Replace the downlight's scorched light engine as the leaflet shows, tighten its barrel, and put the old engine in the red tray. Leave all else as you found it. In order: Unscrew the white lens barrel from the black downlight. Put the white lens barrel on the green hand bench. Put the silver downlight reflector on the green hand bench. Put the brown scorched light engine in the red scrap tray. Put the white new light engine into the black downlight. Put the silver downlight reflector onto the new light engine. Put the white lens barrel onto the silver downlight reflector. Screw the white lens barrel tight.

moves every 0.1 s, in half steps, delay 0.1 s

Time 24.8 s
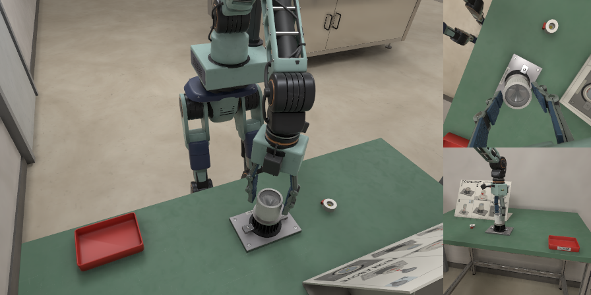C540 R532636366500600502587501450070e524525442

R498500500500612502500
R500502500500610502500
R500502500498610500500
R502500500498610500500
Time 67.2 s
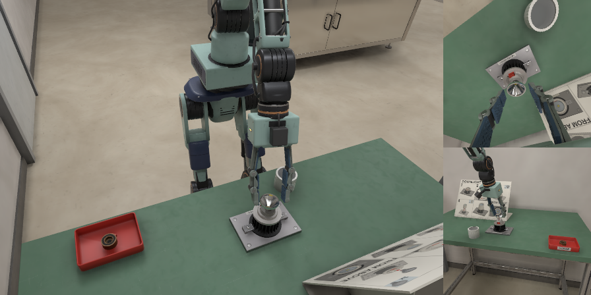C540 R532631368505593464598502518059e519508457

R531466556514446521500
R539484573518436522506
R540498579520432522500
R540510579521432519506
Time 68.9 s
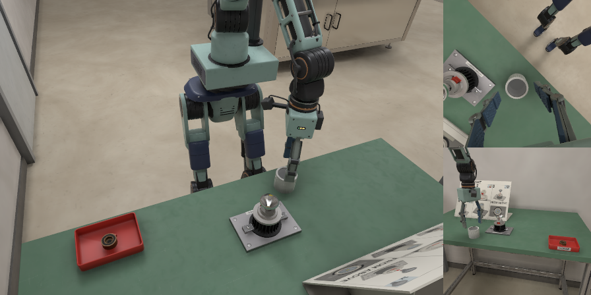C540 R549640401500600501512500599080e518509456

R498534500
R498540500498500500496
R498538500
R500528500
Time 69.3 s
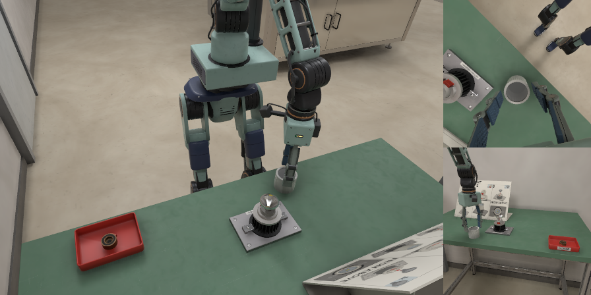C540 R549647401499600500512500599069e519512452

R500514500
R500504500
hold
R500500500500500500475
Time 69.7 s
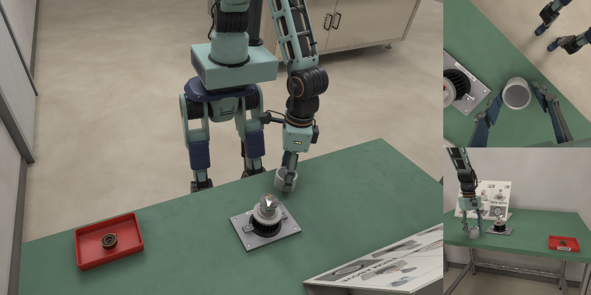C540 R549651401499600500512500599069e520514450

hold
hold
hold
hold
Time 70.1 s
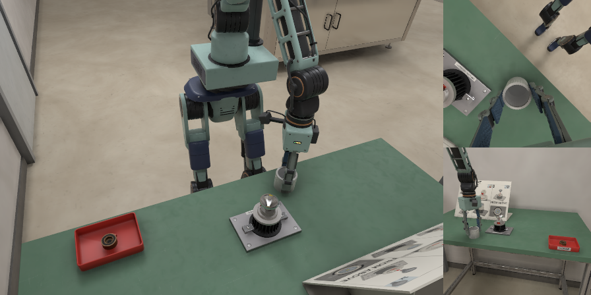C540 R549651401499600500512500599058e520514450

hold
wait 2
R500484500500496500500
R500466498500488500500
R497444495500468500500
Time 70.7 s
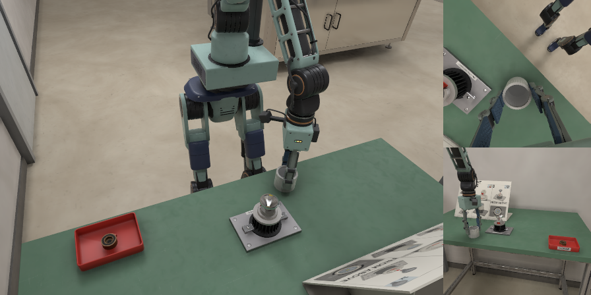C540 R549648401499600500509500600057e520514451

R493432489502448500500
R490420476502434501500
R483418463500426502500
R474422445500418500500
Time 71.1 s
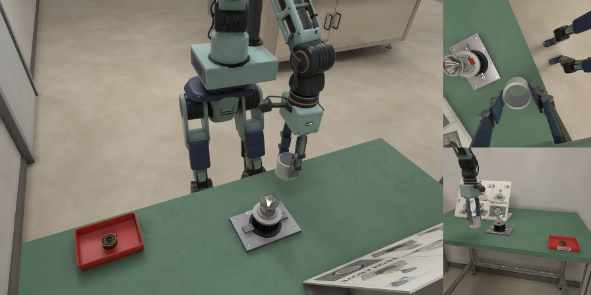C540 R547633397499600500469500595057e514509456

R463432425502412500500
R457450410502408500500e450538459
R453472404500408500500
R454496408498416500500
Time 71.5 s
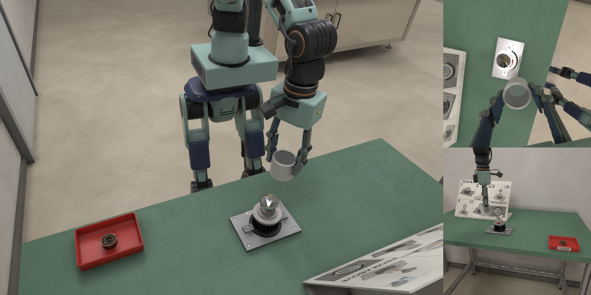C540 R539620380499600501417499555057e504512452

R464514422498428500500
R477526450498450500500
R490528478498474500500
R499516494498488500500
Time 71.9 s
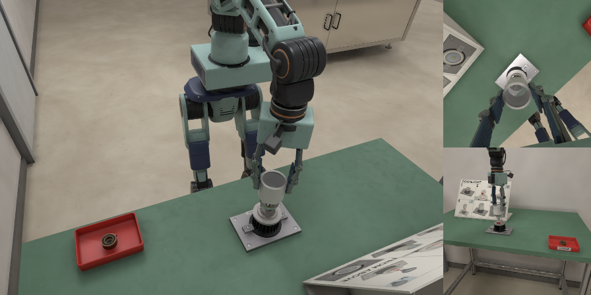C540 R532623366499600500401499512057e498525441

hold
hold
R500500500
R500502500
R500512500
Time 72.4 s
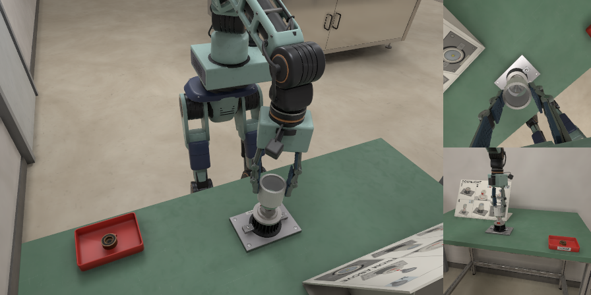C540 R532624366499600500400499509057e498525441

R500522500
R500532500
R500536500
R500534500
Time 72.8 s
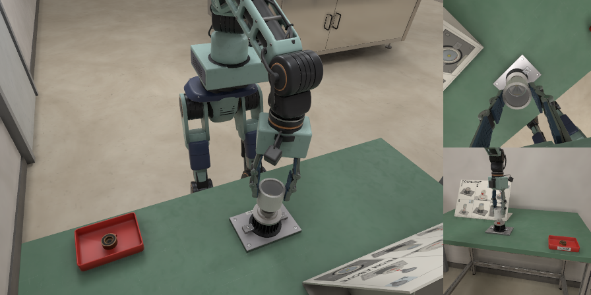C540 R532629366499600500400499510057e498527440

R500526500
R500518502
R500514502
R500508500
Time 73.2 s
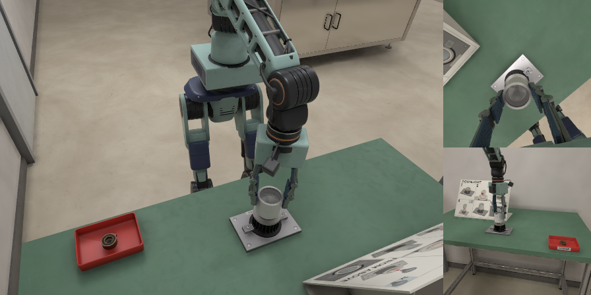C540 R532635366499600500400499510057e498529438

hold
hold
R500504502500546500500
R500504502500592498500
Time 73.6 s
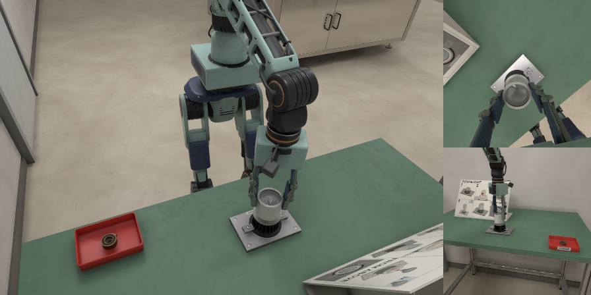C540 R532635366499600500400499510057e498529438

R500504502500612498500
R500502500500610498500
R498502500500612500500
R498502500500614500500
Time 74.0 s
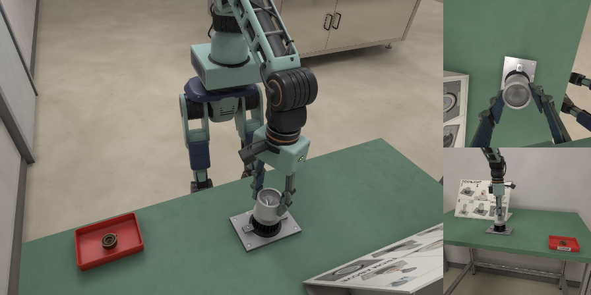C540 R532635366500600500433500574057e503526439

R498502500500610500500
R498502500500610498500
R499502502500612498500
R499502502500612500500
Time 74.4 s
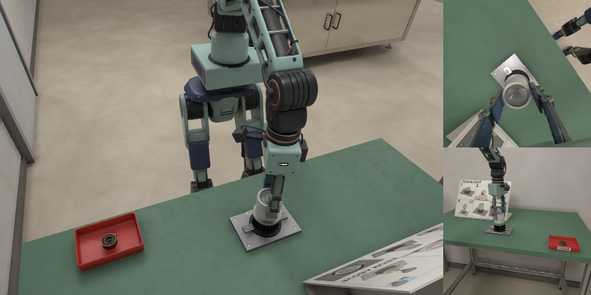C540 R532636366500600500510500599057e510525440

R499502502500610500500
R499502502500610500500
R499502502500610500500
R499502502500612500500
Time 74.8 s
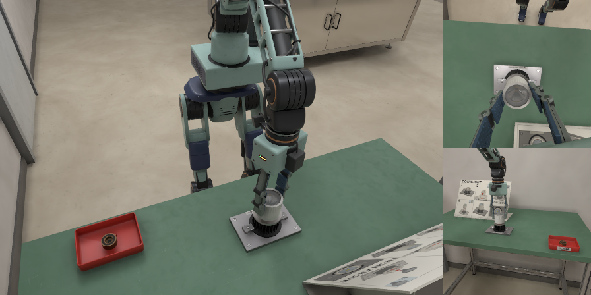C540 R532636366500600500580500559057e516523442

R499502502502610500500
R499502502502610500500
R500502502500612498500
R500502502500610498500
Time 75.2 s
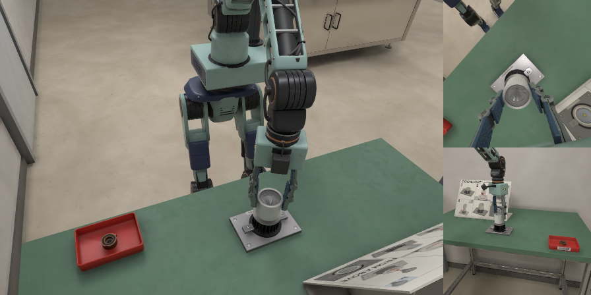C540 R532636366499600500595501470057e525523443

R500502502500610498500
R500502502500610498500
R500502502500612498500
R500502502500610498500
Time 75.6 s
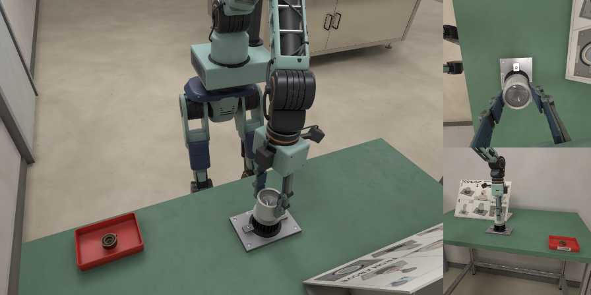C540 R531636366499600500551500414057e530524444

R500500502500604498500
R500502502500594498512
R500502502498556500500
R500500500498520500500
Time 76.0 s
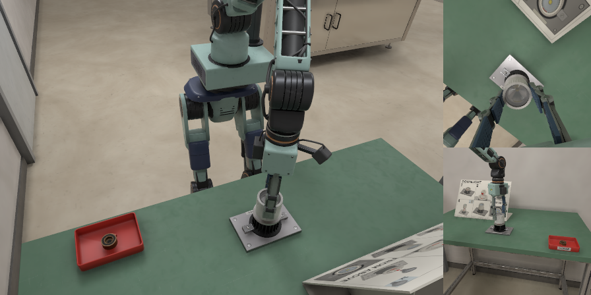C540 R531636366500600500477500403059e536526444

hold
hold
hold
R500500500500454502500
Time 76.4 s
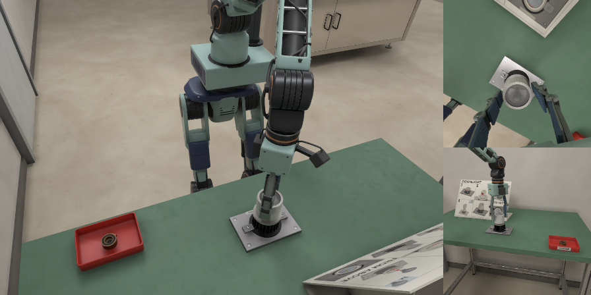C540 R531636366500600500468500405069e537526444

R500500500500408502500
R500500500500390500500
R500500500500390500500
R500500500500388502500
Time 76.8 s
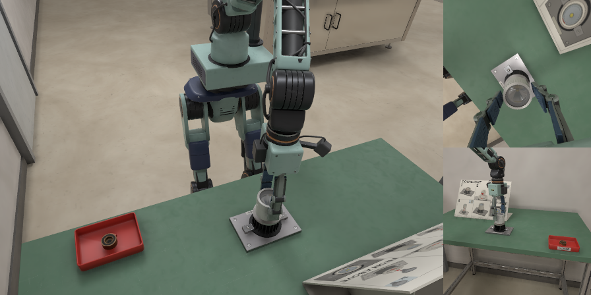C540 R532636366500600500522500402069e533525444

R500500500500390502500
R500500500502392501500
R498500500502390501500
R500500500500390500500
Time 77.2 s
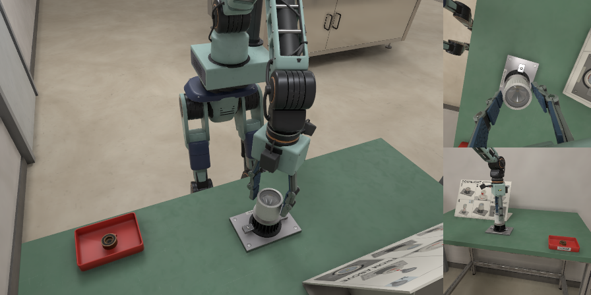C540 R532636366499600500587501451069e526524443

R500500500500390500500
R500500500500390500500
R500500500500388502500
R500500500500390502500
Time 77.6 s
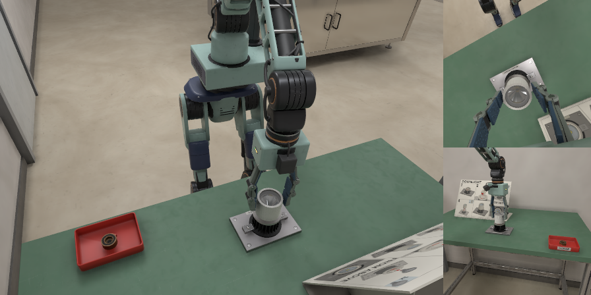C540 R532636366500600500595500531069e519523442

R500500500502390501500
R500500500502390500500
R500500500500390500500
R500500500500390500500
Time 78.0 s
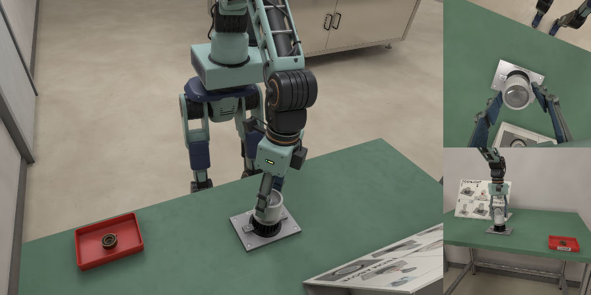C540 R532636366499600500541500591069e513524441

R500500500500388500500e463508493
R500500500500390500500
R498500500500390502500
R500502500500390502500
